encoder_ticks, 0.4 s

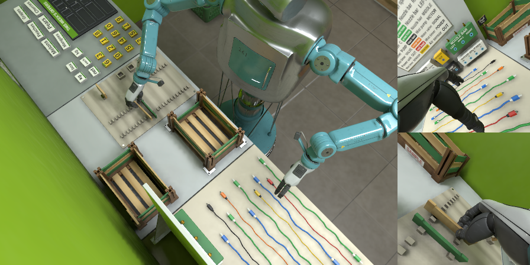R joints 31 58 -49 103 29 -56 55, 481 -345 53, 0 0 -100, 99 -13 0, 1, tips 15 39 124, 24 55 125, 7 55 125. L joints 34 92 -40 127 59 -53 47, 407 389 219, 0 0 -100, -100 0 0, 96, tips 15 12 123, 21 -106 124, 4 -106 125. Torso joints 412. Base. Camera 868 335 1476, -30 -24 -92, -64 77 0
2402,2710,1488,3219,2376,1406,2669,1,15,39,124,24,55,125,7,55,125,2433,3095,1593,3492,2724,1444,2579,96,15,12,123,21,-106,124,4,-106,125,412,0,0,2048

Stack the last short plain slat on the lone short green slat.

2441,2764,1471,3305,2511,1440,2501,0,17,54,119,22,47,122,6,49,122,2433,3095,1593,3492,2724,1444,2579,96,15,12,123,21,-106,124,4,-106,125,412,0,0,2048
